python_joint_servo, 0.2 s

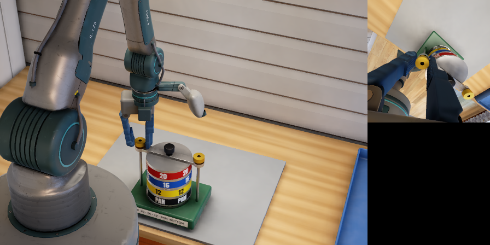R joints 21 39 127 1 14 155, 422 -152 204, 0 0 -100, 5 -100 0, 28. Torso joints 392. Base. Camera -834 -267 1203, 80 1 -60, 3 -100 2
arm.servo_j([0.373, 0.685, 2.211, 0.016, 0.242, 2.703])
arm.gripper.move(0.028)
torso.move(0.392)
base.move(0.000, 0.000, 0.000)

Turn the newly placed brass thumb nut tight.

arm.servo_j([0.371, 0.687, 2.207, 0.000, 0.257, 2.859])
arm.gripper.move(0.043)
